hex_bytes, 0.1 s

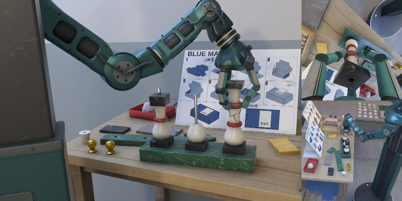R 206 251 879, 0 100 0, -93 0 36, 35, tips 0 -26 153, 22 13 152, -22 13 152. Base. Camera 428, -2 25 97, 100 6 0

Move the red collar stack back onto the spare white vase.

7FF7FE76B800800800DE1800800800800800800800800800800800800
